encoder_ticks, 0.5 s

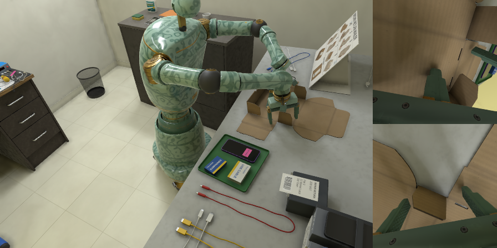R joints 116 17 -113 63 -97 80 81, 677 -116 33, 15 9 -98, -86 -48 -17, 100. L joints 107 21 -105 78 138 -54 51, 590 -22 16, -2 -63 -78, -9 -78 62, 0. Torso joints 191. Base. Camera 782 -1042 814, -42 62 -66, 87 48 -11
3367,2237,766,2766,946,2959,2970,100,3261,2285,853,2940,3618,1430,2626,0,191,0,0,2048

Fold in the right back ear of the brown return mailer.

3355,2163,739,2644,945,3062,3267,100,3254,2278,847,2931,3613,1429,2624,0,190,0,0,2048
